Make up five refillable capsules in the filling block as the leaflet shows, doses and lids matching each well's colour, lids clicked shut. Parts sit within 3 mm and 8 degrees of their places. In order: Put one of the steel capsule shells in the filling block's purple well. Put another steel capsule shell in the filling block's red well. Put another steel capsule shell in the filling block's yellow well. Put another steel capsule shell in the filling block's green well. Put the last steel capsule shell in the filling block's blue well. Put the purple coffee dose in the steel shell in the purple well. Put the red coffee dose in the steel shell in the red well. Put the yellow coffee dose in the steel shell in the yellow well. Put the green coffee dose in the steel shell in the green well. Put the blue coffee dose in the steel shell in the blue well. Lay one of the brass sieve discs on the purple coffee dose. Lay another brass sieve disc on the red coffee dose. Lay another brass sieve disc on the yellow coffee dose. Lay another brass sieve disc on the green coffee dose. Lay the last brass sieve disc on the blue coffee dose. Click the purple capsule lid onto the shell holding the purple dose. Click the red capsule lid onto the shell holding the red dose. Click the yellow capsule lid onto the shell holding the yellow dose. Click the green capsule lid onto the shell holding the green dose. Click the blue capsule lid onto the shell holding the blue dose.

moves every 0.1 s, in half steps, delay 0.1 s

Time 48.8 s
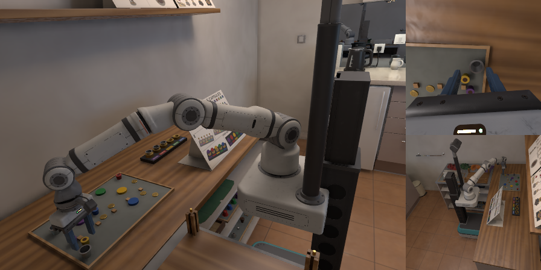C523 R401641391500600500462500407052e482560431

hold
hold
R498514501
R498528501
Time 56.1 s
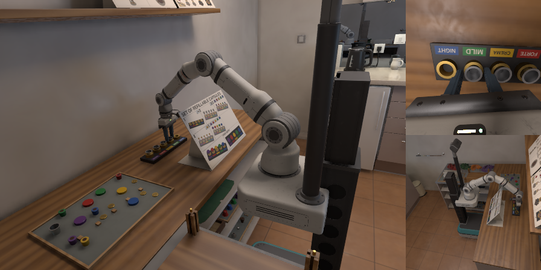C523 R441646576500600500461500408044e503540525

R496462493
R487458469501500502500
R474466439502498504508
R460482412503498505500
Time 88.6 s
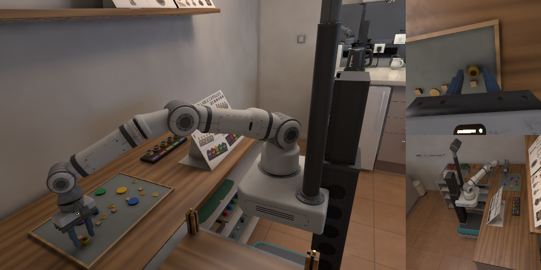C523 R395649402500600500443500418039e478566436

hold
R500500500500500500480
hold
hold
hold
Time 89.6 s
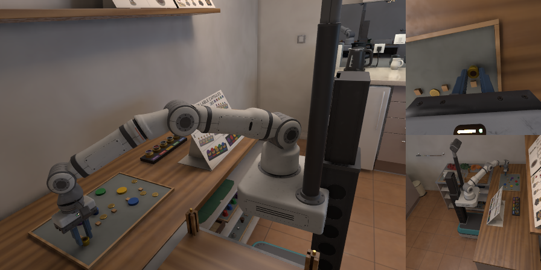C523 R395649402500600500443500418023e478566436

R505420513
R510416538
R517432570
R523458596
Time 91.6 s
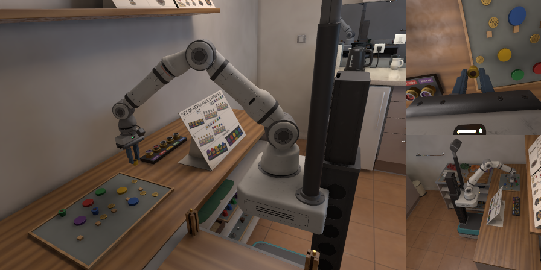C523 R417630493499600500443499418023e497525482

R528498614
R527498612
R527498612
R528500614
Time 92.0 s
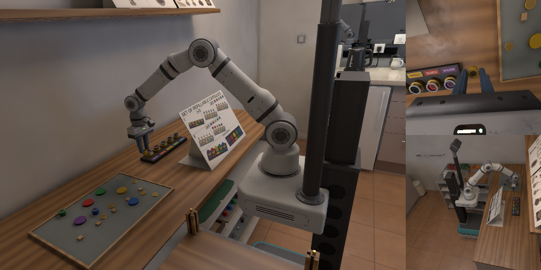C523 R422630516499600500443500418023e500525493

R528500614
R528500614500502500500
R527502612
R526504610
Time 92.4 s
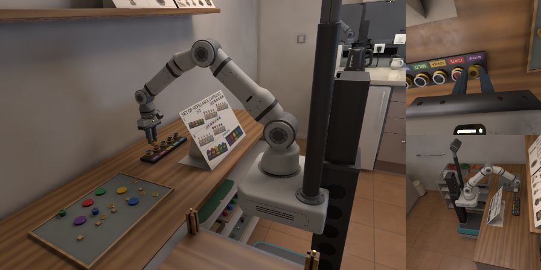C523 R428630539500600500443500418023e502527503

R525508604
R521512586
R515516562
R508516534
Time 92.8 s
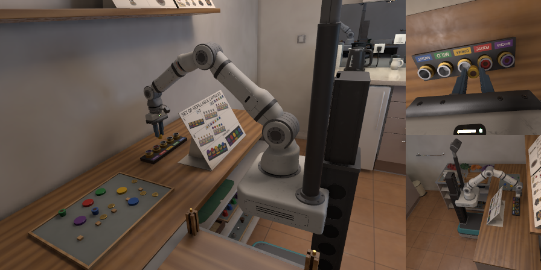C523 R433632559500600500443499418023e503531514

R503510514
hold
R500498500
hold
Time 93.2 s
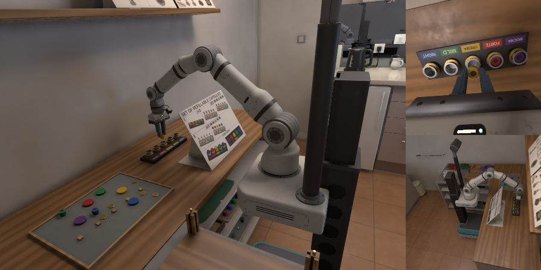C523 R434634564500600500443500418023e502533516

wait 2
R500514500
R502528499
R502536499
R500532500
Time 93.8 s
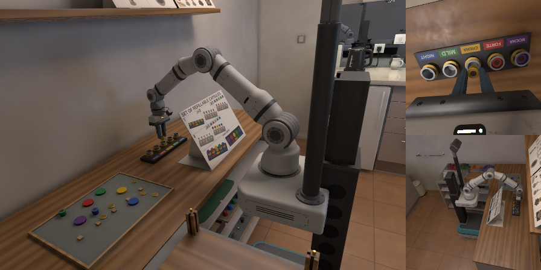C523 R434637564500600500443500418023e502534517

R500526500
R500520500
R500512500
R502508499500500500510
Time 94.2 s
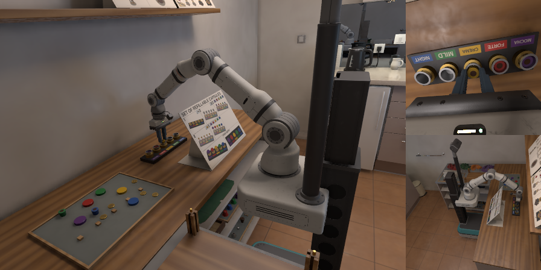C523 R434642564500600500443500418023e500537518

R502504499500500500507
hold
hold
R500496500
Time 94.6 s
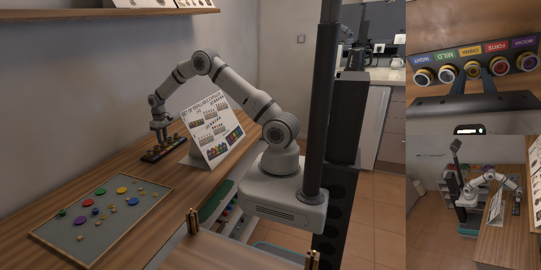C523 R434643564500600500443500418030e500537518

R499482498
R496466491
R480468465501496502500
R464480437502494504509
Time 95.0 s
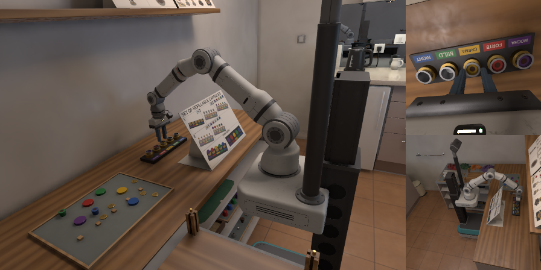C523 R434639563499600500443500418030e501536517

R450494413504492504500
R443496404506490508500
R439498396504488509500
R438500395504486509500
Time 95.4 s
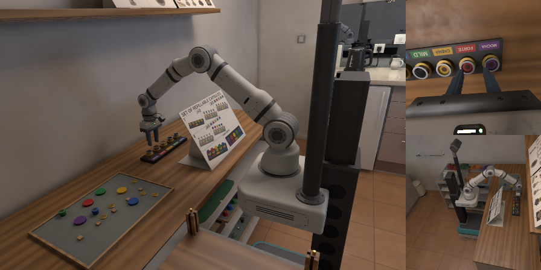C523 R423637545495600503448500415039e498533509

R437500397504488509500
R439498396505488511500
R439498396505488511500
R438500395503486510500
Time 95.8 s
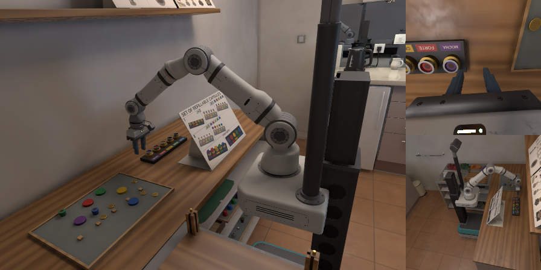C523 R411637524488599506455500410039e494532498

R438500395503486510500
R438500395503488510500
R438498395504488512500
R438498395504488512500
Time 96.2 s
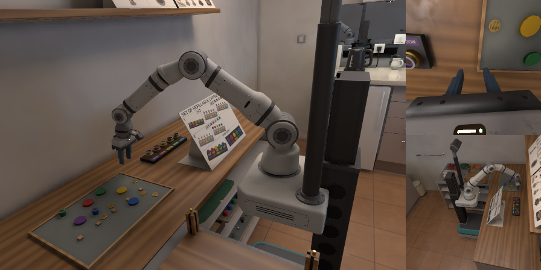C523 R398637503482598507463500407039e490534487

R438498395503486510500
R438498395503488510500
R438498395503488510500
R438500395503488510500
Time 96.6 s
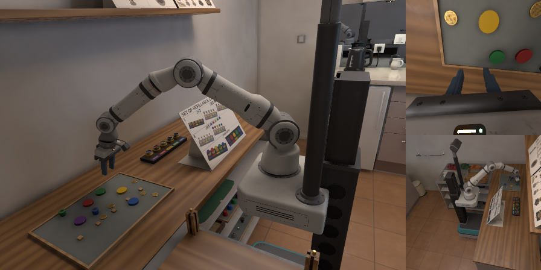C523 R386637482474596508472500404039e485538476

R438500395502486513500
R438500395502486513500
R438498395501488511500
R438500395501488511500
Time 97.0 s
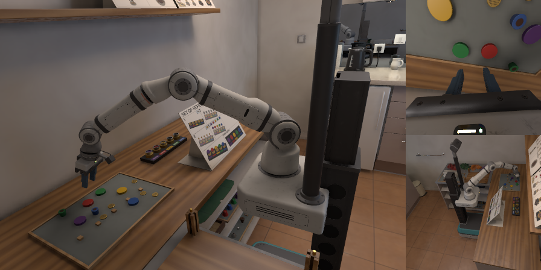C523 R374637461467594507481500402039e480546466

R440506398501488511500
R445512409501486511500
R459518431501490511500
R473522455500492509500
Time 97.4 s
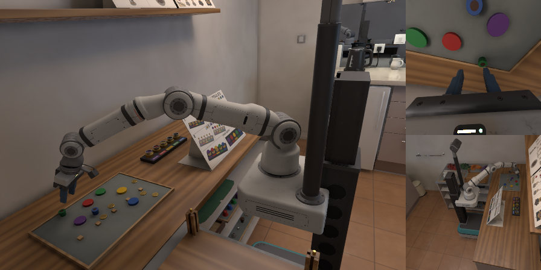C523 R362638442460592505489500401039e474559456

R487516479
hold
R500500500
hold
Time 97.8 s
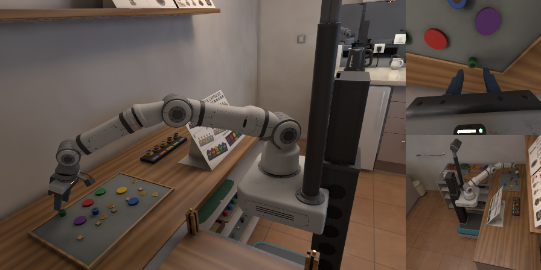C523 R360641438457590504491500400039e473565454

hold
hold
R493514504
R487526505
R484534504
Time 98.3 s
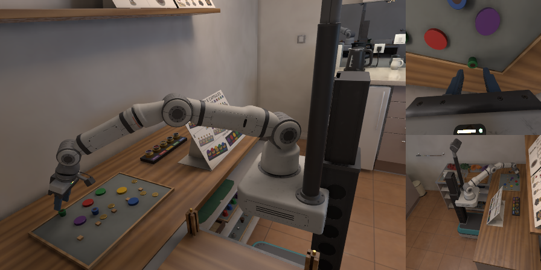C523 R359641438457590503491500400039e473565454

R487526502
R491518500
R494512501
hold
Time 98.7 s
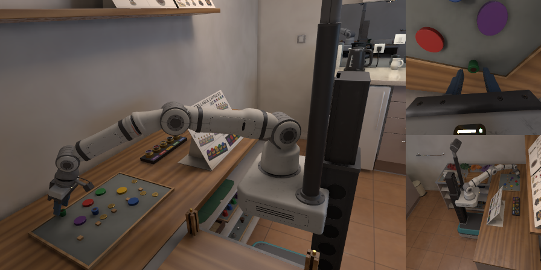C523 R357647438457590504491500400039e470573454

hold
R500500500500500500480
hold
hold
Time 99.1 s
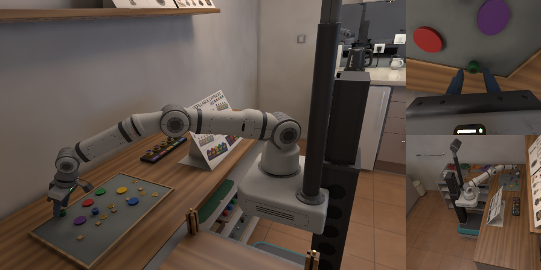C523 R356648438457590504491500400039e470574454

hold
hold
hold
R502496499
R502478499500500500495
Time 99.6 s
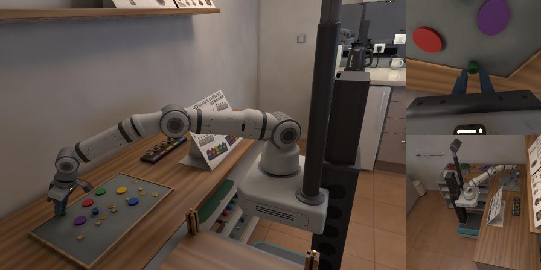C523 R356648438458590504491500400023e470574454

R501454502
R505426511500506500500
R514414524500512500500
R531424552500520500500
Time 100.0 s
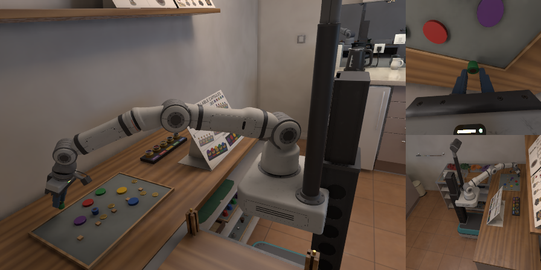C523 R357638440458590504489500401023e471570454

R547446579502524499500
R558472598502528499500
R564488605500530500500
R564498605499530498500
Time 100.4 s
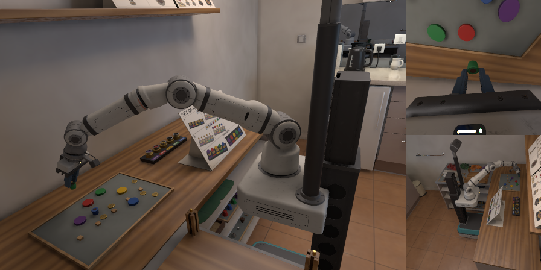C523 R366629455459590512472500404023e478551460

R563500607499530498500
R563500607501530497500
R565500606502528499500
R564498605502528499500
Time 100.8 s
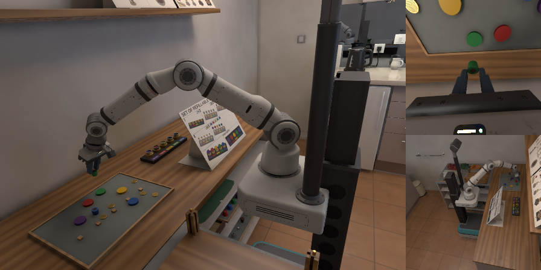C523 R379629477462591519453500412023e485539468

R564500604500530500500
R564500605500530500500
R564500604500530500500
R564498605502528499500
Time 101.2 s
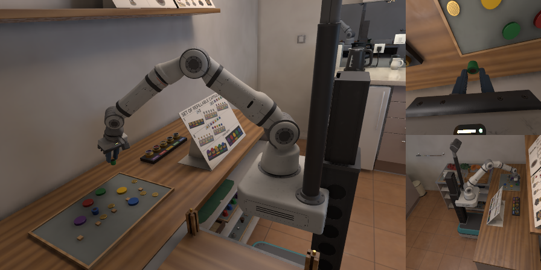C523 R391629498466590526437499423023e491531476

R564500605501528497500
R564500604499530498500
R566500604500530500500
R566498604502530499500
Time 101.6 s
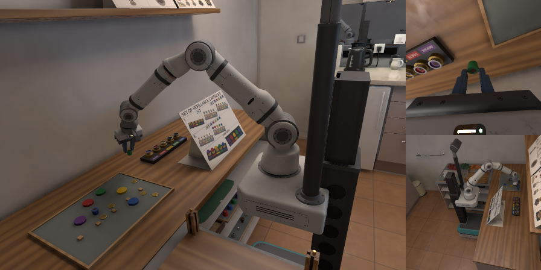C523 R404629519473591532422499437023e496526484

R565498602502528499500
R563500603500528500500
R564500604500528500500
R564500605500530500500
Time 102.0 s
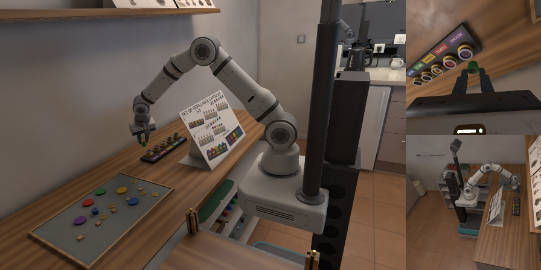C523 R417629539480591537411499453023e501524493

R566500604502530499500
R566500604502530499500
R565500602500530500500
R560504597500530500500
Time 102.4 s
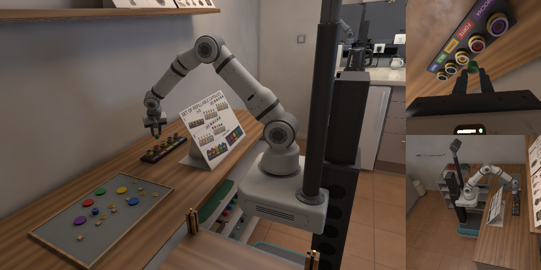C523 R430629560488591541404499473023e505523501

R556510588500528500500
R543516568502522499500
R530516546502516499500
R515512521502510499500
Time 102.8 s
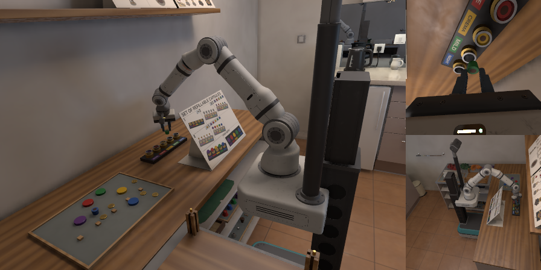C523 R440631576495591542401499490023e507525510

hold
R500500500
hold
hold
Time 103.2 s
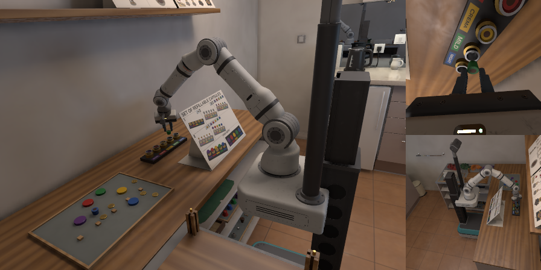C523 R441633578497590543400500493023e507526511

R500514500
R502528499
R502536499
R500532500
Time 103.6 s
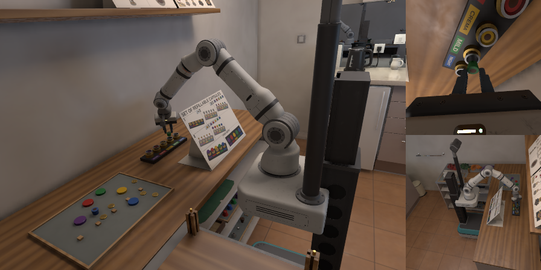C523 R441636578497590543400500493023e506527512

R500526500
R500520500
R502514499
R500508500498500501510
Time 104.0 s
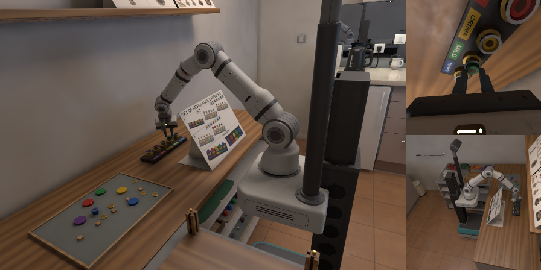C523 R441641578497590543400500493023e504530513

R500504500500500500508
R500500500500500500500
hold
R500496500
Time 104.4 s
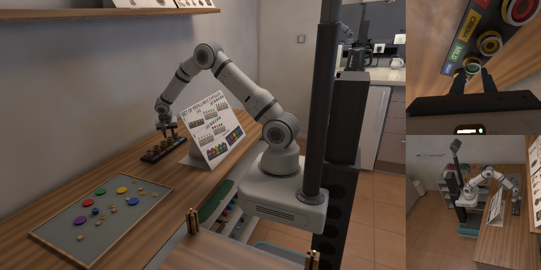C523 R441642578497591542400500493031e503531514

R500482500
R496468493
R488470468498500501500
R478482439496498500509
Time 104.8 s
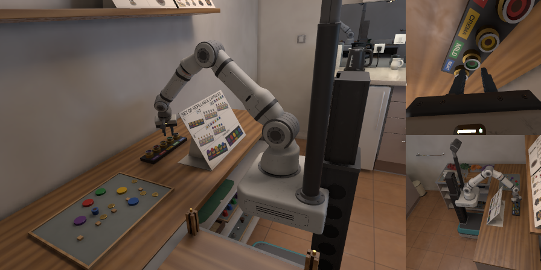C523 R441638577496591542400499493031e504529513

R468494413493498499500
R463498400492498497500
R461500392490498498500
R459500391490498498500
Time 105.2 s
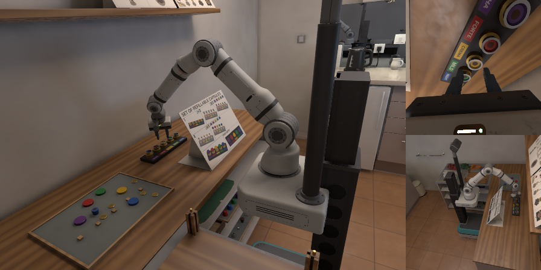C523 R434637560497592538400500492040e503527506

R460500390489498501500
R459502391489498501500
R460500390490498498500
R459500391490498498500
